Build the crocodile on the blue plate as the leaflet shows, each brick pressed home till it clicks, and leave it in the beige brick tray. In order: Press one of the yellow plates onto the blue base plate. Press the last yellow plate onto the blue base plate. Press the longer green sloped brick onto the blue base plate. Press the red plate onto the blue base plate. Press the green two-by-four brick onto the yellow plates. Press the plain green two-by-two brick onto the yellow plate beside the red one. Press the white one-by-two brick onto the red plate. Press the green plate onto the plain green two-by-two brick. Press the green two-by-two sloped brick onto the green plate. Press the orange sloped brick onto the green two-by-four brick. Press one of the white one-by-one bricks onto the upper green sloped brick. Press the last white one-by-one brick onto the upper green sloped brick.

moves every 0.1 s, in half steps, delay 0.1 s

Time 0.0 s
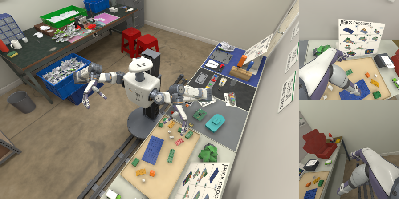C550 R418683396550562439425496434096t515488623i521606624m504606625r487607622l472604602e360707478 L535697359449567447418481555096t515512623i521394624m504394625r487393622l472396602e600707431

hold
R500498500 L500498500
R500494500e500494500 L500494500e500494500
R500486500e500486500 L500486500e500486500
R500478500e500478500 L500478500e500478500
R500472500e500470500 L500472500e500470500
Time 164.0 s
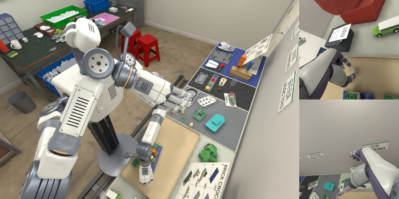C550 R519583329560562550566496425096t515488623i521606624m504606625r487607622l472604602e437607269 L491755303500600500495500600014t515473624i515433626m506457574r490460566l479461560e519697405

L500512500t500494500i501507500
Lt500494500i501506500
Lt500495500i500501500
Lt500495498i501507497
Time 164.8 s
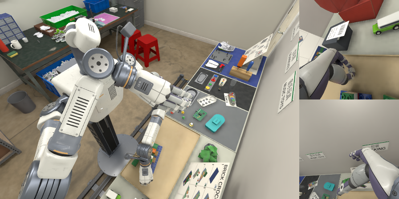C550 R519583329560562550566496425096t515488623i521606624m504606625r487607622l472604602e437607269 L491758303500600500494500600003t515467624i516442625m506456572r490460564l479461558e518698405

L500476500m500500497r500500497e513488498
L502452502i502516494m500500497l500500498e520482499
L501430506500502500500m500500497r500500497l500500498e526476502
L503416519500506500500
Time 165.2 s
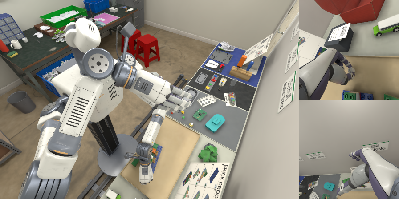C550 R519583329560562550566496425096t515488623i521606624m504606625r487607622l472604602e437607269 L491754303500600500494500600003t515467624i517442625m506456569r490460560l479460555e520696405

L508406536500514500500m500500497r500499497l500499498
L514418559500524500500
L520438583500532500500m500500497l500499498
L522468599502538502500
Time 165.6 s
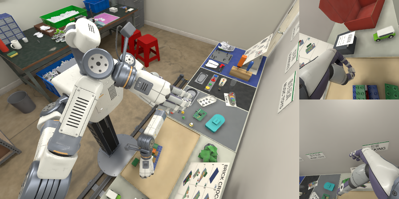C550 R519583328560562550566496425096t515488623i521606624m504606625r487607622l472604602e437607269 L492738309500600499502501600003t515467624i516442625m506456566r490459558l479460553e528690409

L523490605502540502500m500499498r500499499l500499499
L522506597500538502500e537460592
L520522583500532500500
L515532557500524500500r499499499
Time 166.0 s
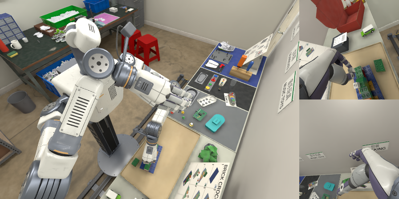C550 R519583329560562550566496425096t515488623i521606624m504606625r487607622l472604602e437607269 L497734327500600499526501596004t515467624i516442625m506455563r490458557l478459551e537683426

L505540531
L502534511
L500522500
L500506498
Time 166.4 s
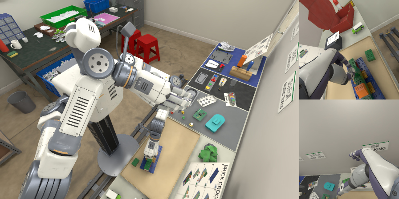C550 R519583329560562550566496425096t515488623i521606624m504606625r487607622l472604602e437607270 L499740335500600499536501593004t515467624i516442625m506455563r490458556l478459551e538681433

hold
hold
L500500500502498500500
L501502496502498498500
L501502494505496497500
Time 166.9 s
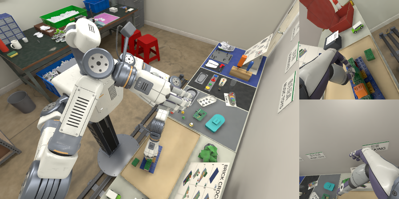C550 R519583329560562550566496425096t515488623i521606624m504606625r487607622l472604602e437607270 L499741335500600500536500593004t515467624i516442625m506455563r490458556l478459551e538682433

L501502494505496497500
L501504496
L502508498502498498500
L500510500
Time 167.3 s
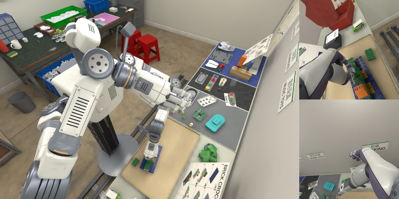C550 R519583329560562550566496425096t515488623i521606624m504606625r487607622l472604602e437607270 L499741334501600502534498594004t515467624i516442625m506455563r490458556l478459551e538682431

L500510500
L500508500
L500506500
L500508502
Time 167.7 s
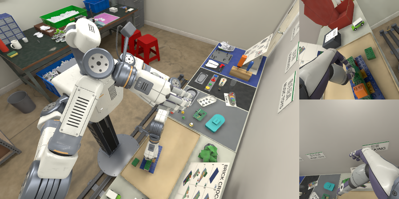C550 R519583329560562550566496425096t515488623i521606624m504606625r487607622l472604602e437607270 L499743334502600503534497594004t515467624i516442625m506455563r490458556l478459551e537683431

L500512502
L501516504502500500500t504484495r500499500
L501516504
L501520506504500501500
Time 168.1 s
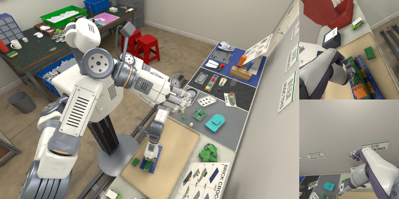C550 R519583329560562550566496425096t515488623i521606624m504606625r487607622l472604602e437607269 L499744334502600503534497594004t515467624i516442625m506455563r490458556l478459551e537683431

L501524506
L501526508
L501526508504500501500
L502524511
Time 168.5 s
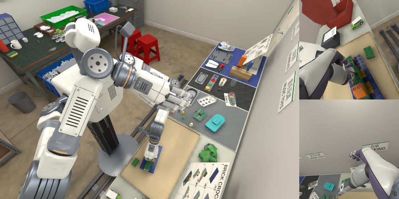C550 R519583329560562550566496425096t515488623i521606624m504606625r487607622l472604602e437607269 L499745334502600503534496594004t516467624i516442625m506455563r490457556l478459551e537684431

hold
hold
L502500500502500500500t501485495
hold
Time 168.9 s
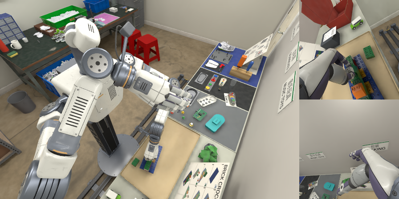C550 R518583329560562550566496425096t515488623i521606624m504606625r487607622l472604602e437607269 L499746334502600503534497594003t516466624i516441625m506455563r490457556l478459551e537684431

hold
L500502502
hold
hold
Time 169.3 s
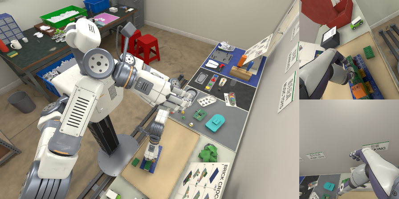C550 R519583329560562550566496425096t515488623i521606624m504606625r487607622l472604602e437607270 L499745334501600504534496594003t516466624i516441625m506455563r490457556l478459551e537684431

L502500502502500498500t501492497i502509497
Lt500499500i500501500
L500500502t500502500i499498500
L500496502t500504500i499496500
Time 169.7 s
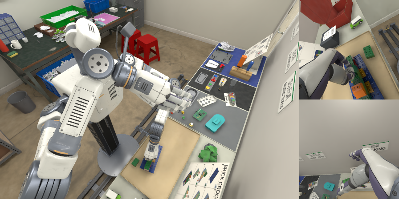C550 R519583329560562550566496425096t515488623i521606624m504606625r487607622l472604602e437607270 L499745335502600505534495594005t516467624i516440626m506455563r490457556l478459551e537684430

L500480500t500504500i499496500
L502458502500498502500t501500500i500501500
L508436512501494506500t500510500i500490500m500500502r500501502l500501502
L517426529502488513500t500518500i500482499m500499504r500500504l500501503
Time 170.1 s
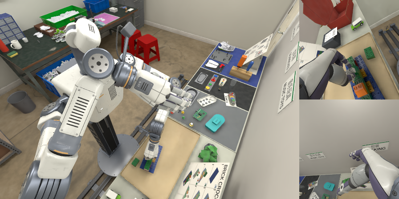C550 R519583329560562550566496425096t515488623i521606624m504606625r487607622l472604602e437607270 L499741335501600505533495594009t516470624i515437626m506455563r490457556l478459551e537682431

L532432550505480521500m500501505r500501504l501503504
L539446568505474527500m500502508r500502506l501501505
L548458577505470531500m500502507r500502505
L547462579502468533500r500501504l500499503
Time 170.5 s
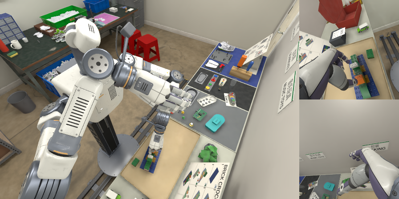C550 R519583329560562550566496425096t515488623i521606624m504606625r487607622l472604602e437607270 L505729345487599507521496598035t515488624i515419625m506457570r490459562l479461557e541676441

L547466579501468533500l500500502
L545466579499468532500r500500502
L542470574499472530500m500500501e479452598
L539472570497474528500e475456585
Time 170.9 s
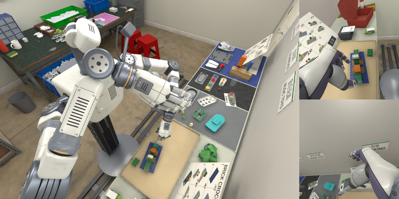C550 R519583329560562550566496425096t515488623i521606624m504606625r487607622l472604602e437607269 L513722359466594502501498600036t515489624i515419625m506457574r490460565l478461559e539670461

L533476556496478522500
L523484543497484518500
L512490522498492510500
hold
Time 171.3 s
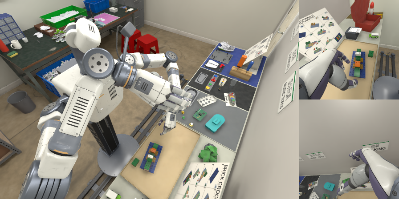C550 R519583329560562550566496425096t515488623i521606624m504606625r487607622l472604602e437607270 L518717369453588495488499599036t516489624i515419625m506457574r490460566l478461559e534662475

hold
hold
hold
hold
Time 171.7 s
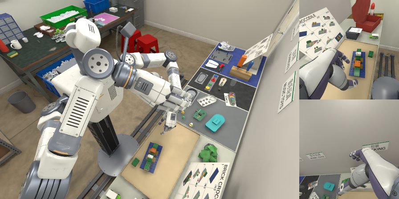C550 R519583328560562550566496425096t515488623i521606624m504606625r487607622l472604602e437607270 L519717369453588495488499599036t516489624i515419625m506457574r490460566l478461559e534662477

hold
hold
hold
hold
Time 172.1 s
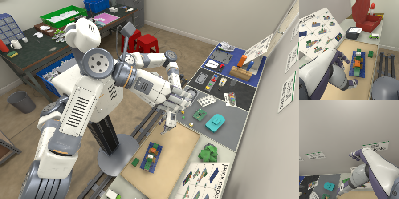C550 R519583329560562550566496425096t515488623i521606624m504606625r487607622l472604602e437607270 L519717369453588495488499599036t516489624i515419625m506457574r490460566l478461559e534662477

hold
hold
hold
hold
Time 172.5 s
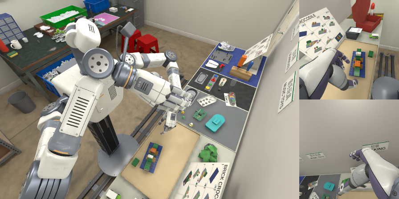C550 R519583329560562550566496425096t515488623i521606624m504606625r487607622l472604602e437607270 L519717369453588495488499599036t516489624i515419625m506457574r490460566l478461559e534662477

done
